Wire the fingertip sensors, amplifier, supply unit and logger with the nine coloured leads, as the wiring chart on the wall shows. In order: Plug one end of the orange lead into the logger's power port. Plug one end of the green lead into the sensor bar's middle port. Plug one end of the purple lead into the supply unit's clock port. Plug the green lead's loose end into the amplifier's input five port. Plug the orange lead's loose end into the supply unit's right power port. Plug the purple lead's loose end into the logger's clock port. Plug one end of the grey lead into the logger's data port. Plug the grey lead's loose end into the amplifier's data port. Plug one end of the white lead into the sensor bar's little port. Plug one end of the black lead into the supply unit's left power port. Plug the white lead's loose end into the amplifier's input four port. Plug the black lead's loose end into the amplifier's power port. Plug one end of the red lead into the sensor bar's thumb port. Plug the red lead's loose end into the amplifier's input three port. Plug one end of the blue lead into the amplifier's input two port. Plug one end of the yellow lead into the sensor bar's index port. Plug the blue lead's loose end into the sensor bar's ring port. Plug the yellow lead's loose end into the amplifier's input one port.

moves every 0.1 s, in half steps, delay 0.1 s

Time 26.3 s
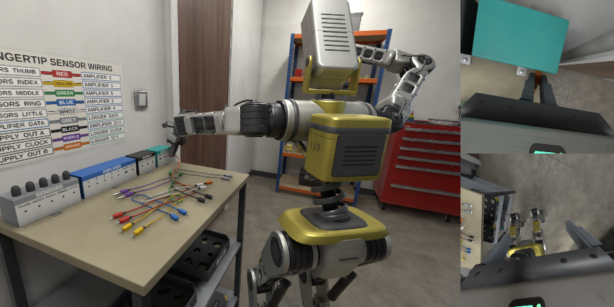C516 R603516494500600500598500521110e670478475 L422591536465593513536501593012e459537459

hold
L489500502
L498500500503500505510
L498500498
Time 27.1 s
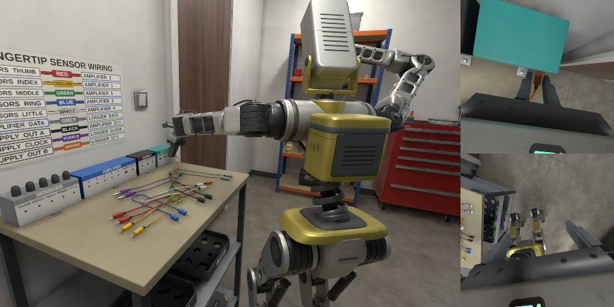C516 R602516494500600500598500521110e670478475 L422591536463592514536500593022e457537458

L513464494
L520452491500506498500e483476481
L525450484500512498500
L527456468498524498500
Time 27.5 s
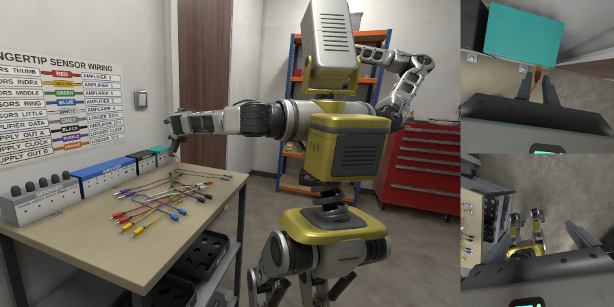C516 R602516494500600500598500521110e670478475 L425585535463592515537500593022e455534455

L530464452498536498503
L531480436498548498500
L530494424497558495500
L530502416495566495500
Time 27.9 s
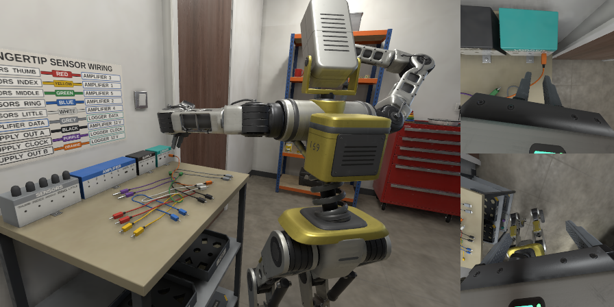C516 R602516494500600500598500521110e670478475 L431577525469592523559500581025e447532441

L530504414495570495505
L532504412497572495500
L532506412496572497500
L530506414494568497500
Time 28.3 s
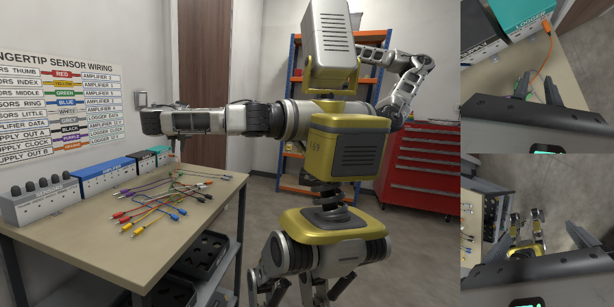C516 R602516494500600500598500521110e670478475 L438577507485594532590500543030e442529418

L529510418494562497500
L527526435496552499500
L521544457498542500500
L513550484498528500500
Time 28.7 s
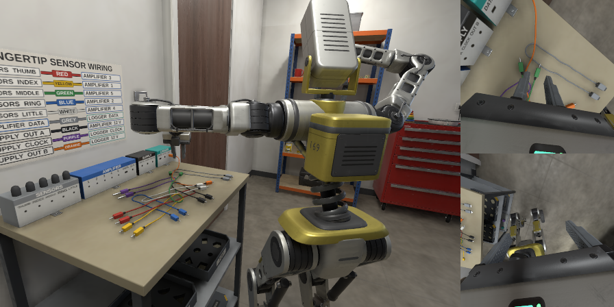C516 R602516494500600500598500521110e670478475 L444580491500595532600500499030e443524401

L506544501498516500500
L503528505
hold
L500500500500500500500
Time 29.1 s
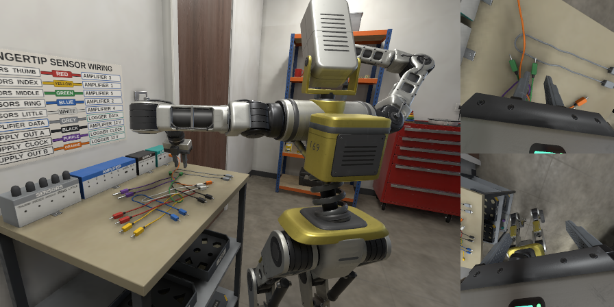C516 R602516494500600500598500521110e670478475 L446589489505595531599500484030e443524401

hold
L498502502500500500496
L495514503500496500500
L493528505500492500496
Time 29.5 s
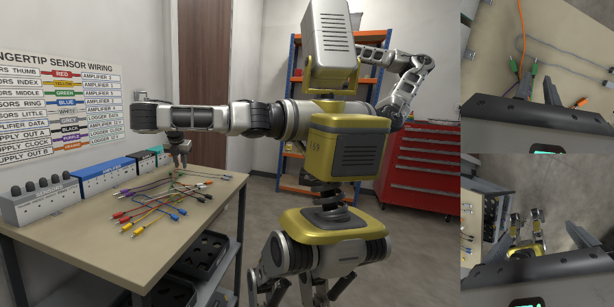C516 R602516494500600500598500521110e670478475 L446590489505595531599500485026e443524401

L493532507500492500500
L495530507500494500500
L497526508500496500500
L499522508
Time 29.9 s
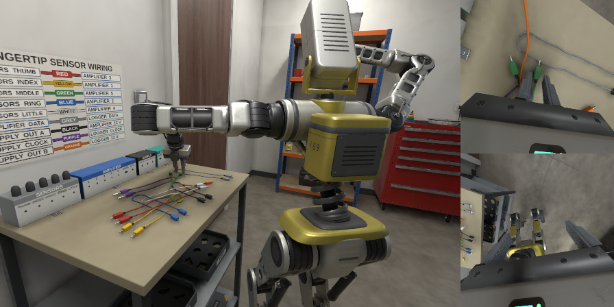C516 R602516494500600500598500521110e670478475 L444595490503595531599500489022e443526403

L501518506
L501514504
L500508502
L500502500500500500478
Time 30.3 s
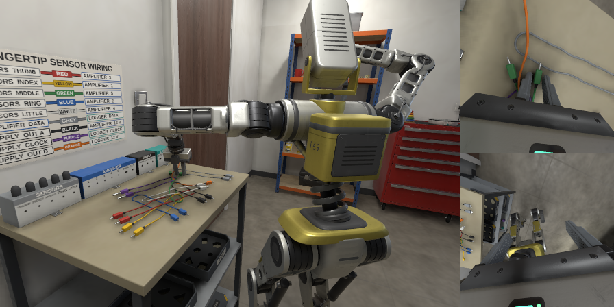C516 R602516494500600500598500521110e670478475 L444599492503595531600500490022e443527405

hold
hold
hold
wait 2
L500480500
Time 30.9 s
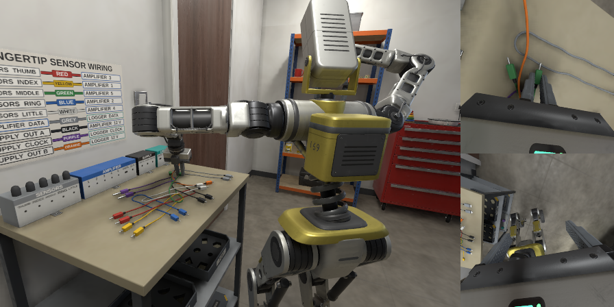C516 R602516494500600500598500521110e670478475 L444600492503595531600500490012e443527406

L498458500500498500500
L495436493500494500500
L489424482500488500500
L472422459500480500500
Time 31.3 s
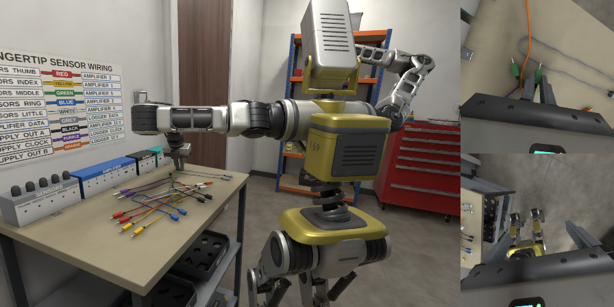C516 R602516494500600500598500521110e670478475 L444592491503595531600500492012e443526403

L456430434500474500500e515476432
L443442414500470500500e525476419
L439454403500466498500e531478418
L435460400498464500500e534480425
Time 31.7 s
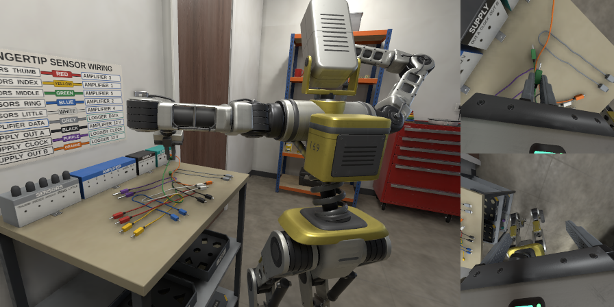C516 R602516494500600500598500521110e670478475 L435577478497595531599500510012e447520390

L435462400498462500500
L435466398500458500500
L434472396500456500500
L434482394498456500500
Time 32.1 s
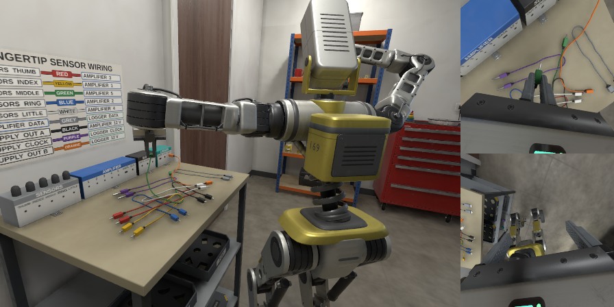C516 R602516494500600500598500521110e670478475 L422569457489595529592500538012e455516374

L436494393498458500500
L439506391500458500500e535498461
L439516391500458500500
L439522391498458502500
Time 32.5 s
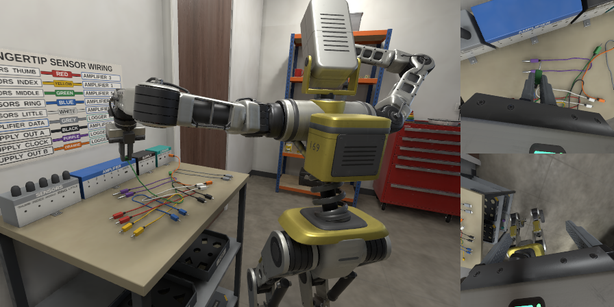C516 R602516494500600500598500521110e670478475 L408567434481595524576499565012e463514364

L441526391498460502500
L442528391500464500500
L442532397500468500500
L447550416498472502500
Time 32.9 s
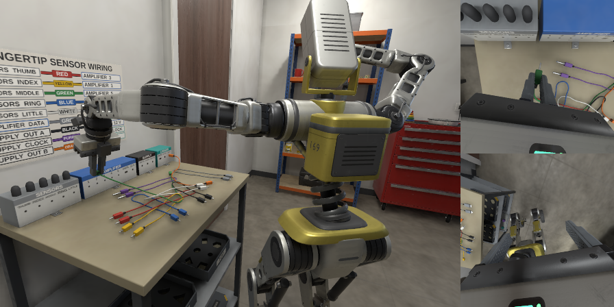C516 R602516494500600500598500521110e670478475 L395572410475595517554499584012e468514359

L450568445498476502500
L455570479500482502500
L459560504500488500500
L466540513
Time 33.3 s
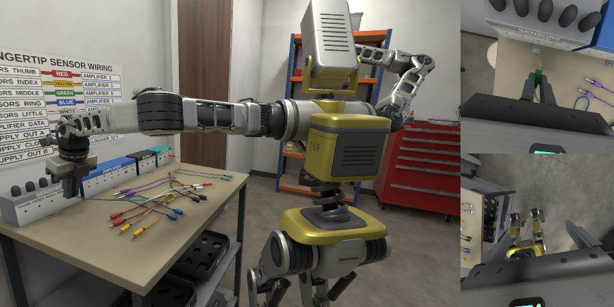C516 R602516494500600500598500521110e670478475 L384585398472595512538500593012e464518362

L470522511
L483510505
L493502503500500502500
hold
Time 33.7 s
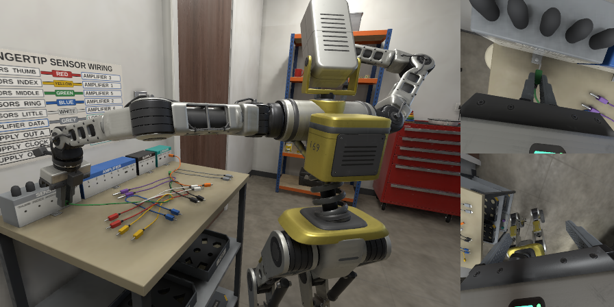C516 R602516494500600500598500521110e670478475 L378591400472595511535500594012e459521368

hold
hold
hold
hold
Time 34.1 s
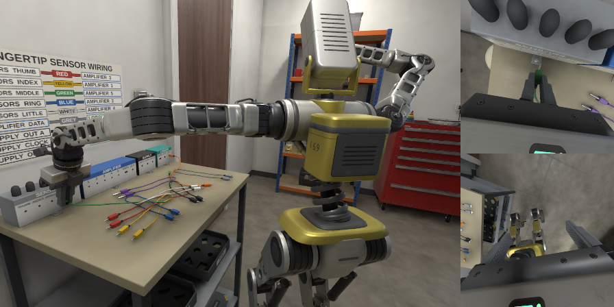C516 R602516494500600500598500521110e670478475 L378591400471595511535500594012e459521368

hold
L496500499502500502500
L490500496501500504500
L487500494501502506500
L486502496501502506500
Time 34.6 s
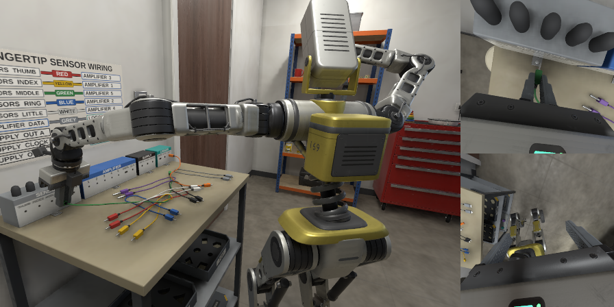C516 R602516494500600500598500521110e670478475 L377591399469595512535500594012e459521367

L488500496503500507500
L490500500
L489500504
L489500506
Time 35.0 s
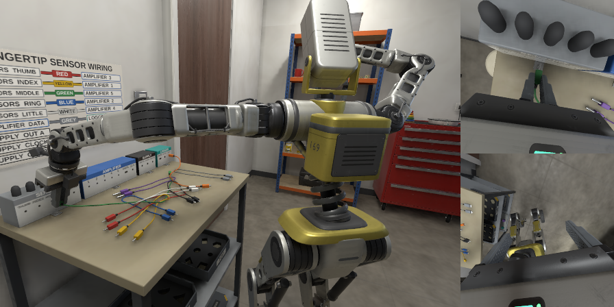C516 R602516494500600500598500521110e670478475 L374591399466593513536500593012e459522367

L489500504
L489500502
L487500504
L487500504
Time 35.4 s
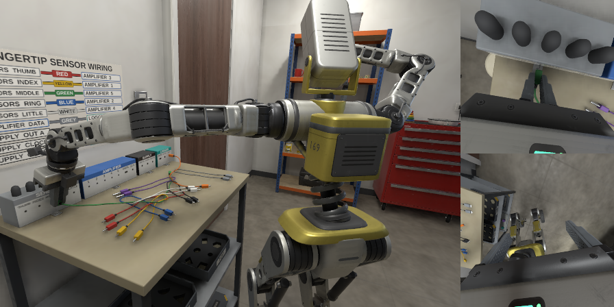C516 R603516494500600500598500521110e670478475 L373591400467593513536500593012e457523370

L485500506
L485500506
L483500507
L479500507
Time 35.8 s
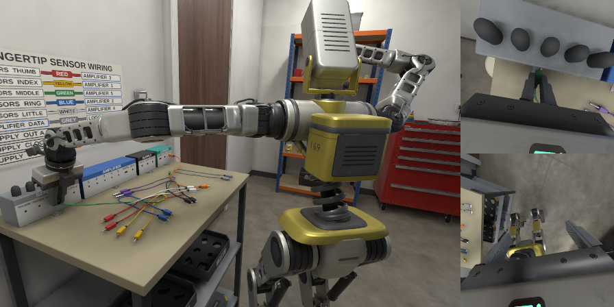C516 R603516494500600500598500521110e670478475 L371591400468594513536500593012e456523372

L479500507
L481500507
hold
hold
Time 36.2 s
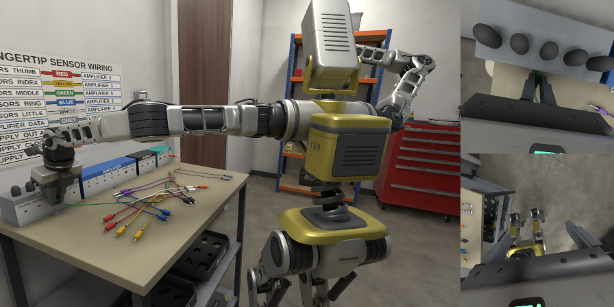C516 R603516494500600500598500521110e670478475 L370591401469594512536500593012e455524373

hold
hold
L491500503
L498500500501500504510
L500500500
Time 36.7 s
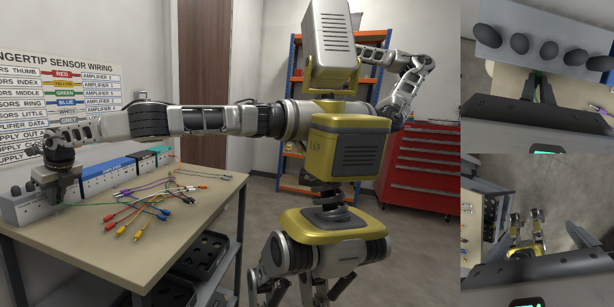C516 R603516494500600500598500521110e670478475 L370591401468594513536500593012e455524373

hold
hold
L502496498
L507484497
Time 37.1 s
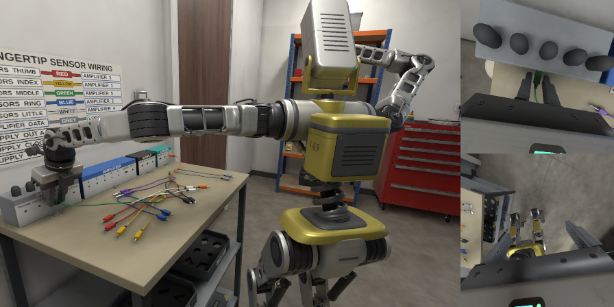C516 R602516494500600500598500521110e670478475 L370591401467593513536500593022e455523372

L513466496500498500500
L519452497500494500500
L526446502500488500500
L535452522500478500500e520478479
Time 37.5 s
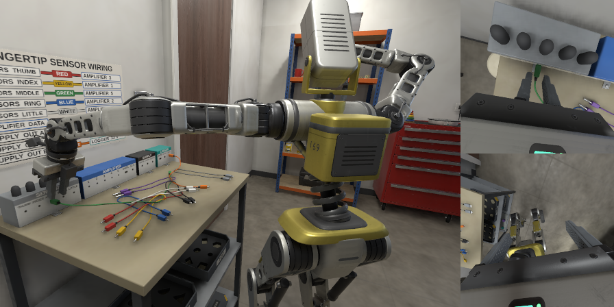C516 R602516494500600500598500521110e670478475 L374583400466593512533500594022e458521369

L544464543500466498503
L548482564500454498500
L551496575498444498500
L551504583501436496500
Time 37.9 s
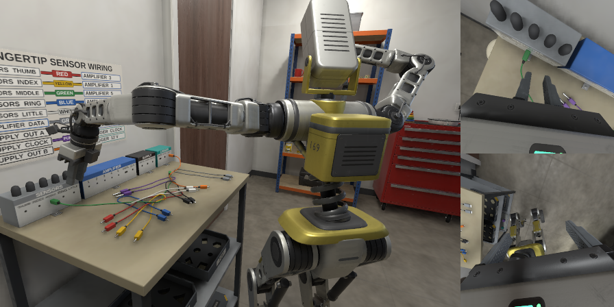C516 R602516494500600500598500521110e670478475 L383577410465594502506500600025e460515367

L553506586501430496505
L555506588501428496500
L555504588502428498500
L555504586502434498500
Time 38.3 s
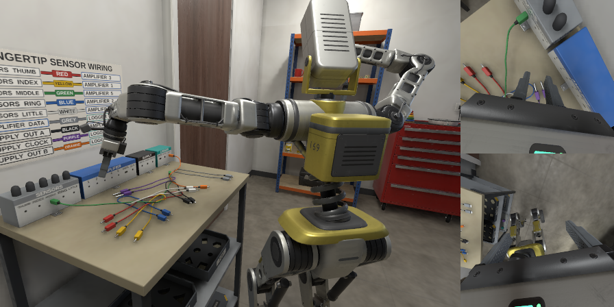C516 R602516494500600500598500521110e670478475 L393578426470594487463501593030e453514377

L552510579502442498500
L540528563502452498500
L526546543500460498500
L511550518500474498500
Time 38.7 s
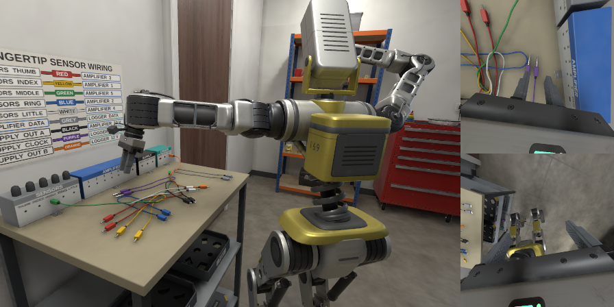C516 R602516494500600500598500521110e670478475 L404582444479595476425500566030e446519391

L500544500502486500500
L497526493502494500500
hold
hold
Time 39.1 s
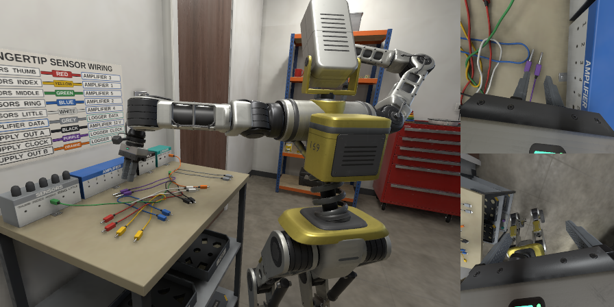C516 R602516494500600500598500521110e670478475 L405589445482595475419500558030e445521395

hold
L501516504500502500495
L501532508500504500490
L501540508500504500500
L500540502
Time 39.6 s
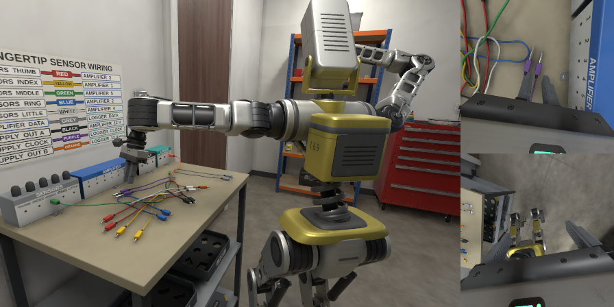C516 R602516494500600500598500521110e670478475 L405593446482595475420500559020e445522396

L497532493
L493522491
L490510488
L490502488
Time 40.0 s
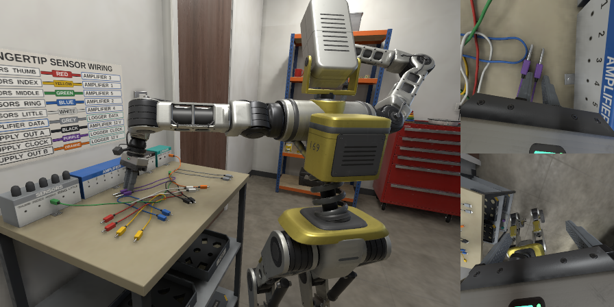C516 R602516494500600500598500521110e670478475 L404599445482595475420500560020e444523397

L495500491
L498500498500502500480
L502500500
L502500498500500500500
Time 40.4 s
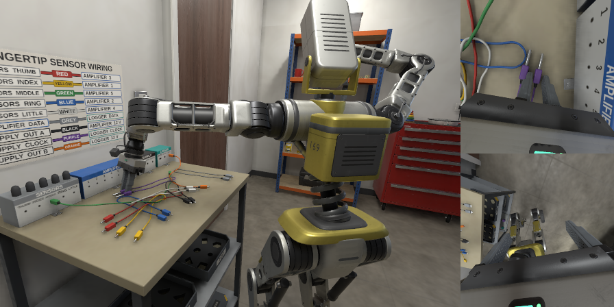C516 R602516494500600500598500521110e670478475 L403600443482595475420500560018e444523397

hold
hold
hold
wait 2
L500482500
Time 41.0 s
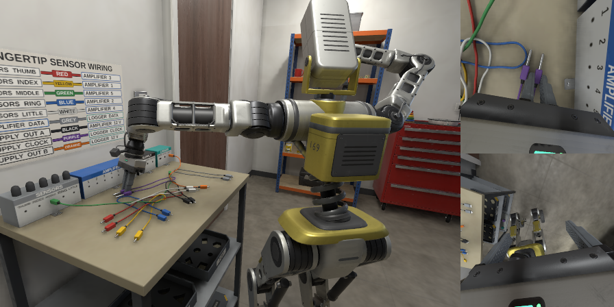C516 R602516494500600500598500521110e670478475 L403600443482595475420500560012e444522396

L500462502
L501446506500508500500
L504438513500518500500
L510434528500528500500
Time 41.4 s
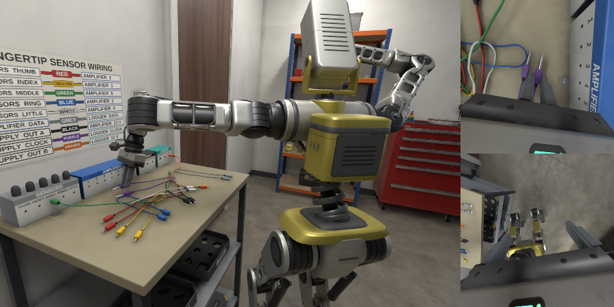C516 R602516494500600500598500521110e670478475 L403595443481595476421500561012e445521395

L517436545500538500500
L526446567500548500500
L533456584500556500500
L540468593500562500500
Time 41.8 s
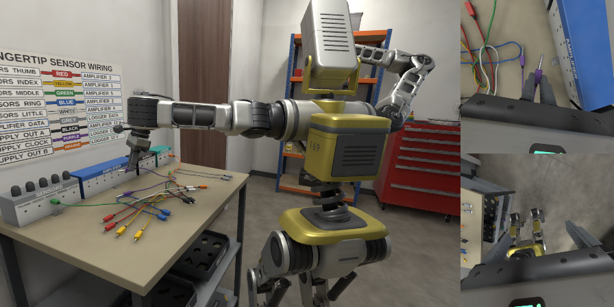C516 R602516494500600500598500521110e670478475 L407580453475595482441500581012e445521395

L543480596500564500500
L547492597500566500500
L549504597500566500500
L548516593500560500500
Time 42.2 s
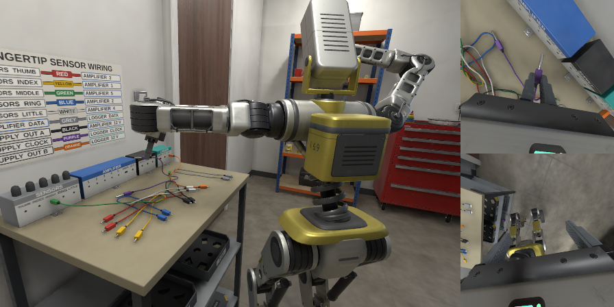C516 R602516494500600500598500521110e670478475 L416575473470595495485500599012e443525404

L541526584500552500500e496518548
L526544565502542500500e500514538
L507556546502534500500e500512522
L485558528500524498500e501512516
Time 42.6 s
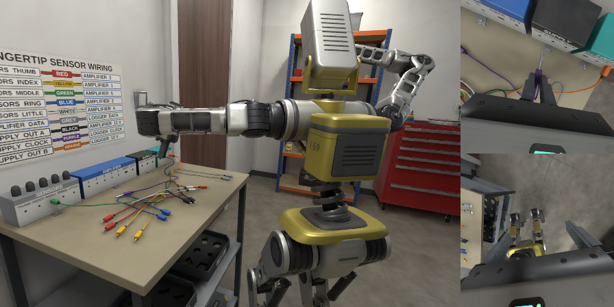C516 R602516494500600500598500521110e670478475 L425580491470595507524500597012e442529415

L471546518500514498500
L469532513
L472520510
L483508505
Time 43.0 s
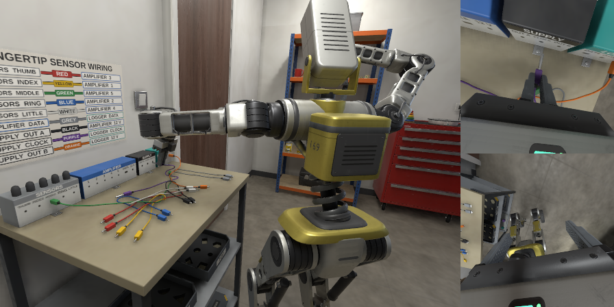C516 R602516494500600500598500521110e670478475 L420590495472595511536500593012e443532418

hold
hold
hold
hold
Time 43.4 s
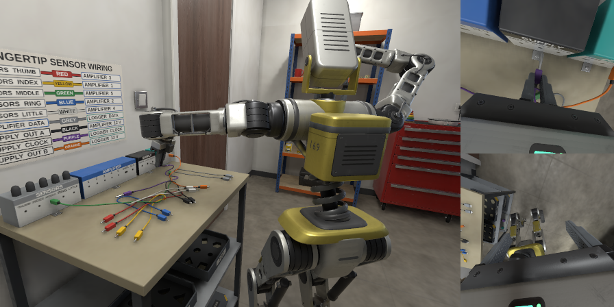C516 R602516494500600500598500521110e670478475 L418591496472595511536500593012e443532419

L497500495
L495498493498500498500
L493498491
L493498495
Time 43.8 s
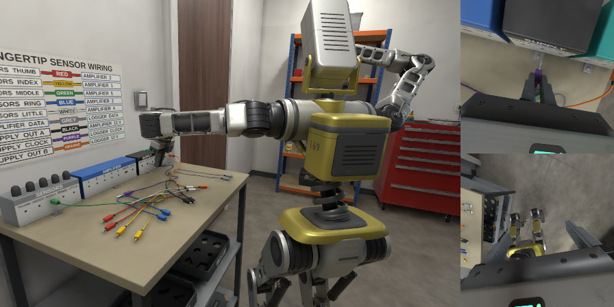C516 R602516494500600500598500521110e670478475 L417591495473596510536500593012e443532418

L490500498500500498500
L489500502
L489500504
L491500505
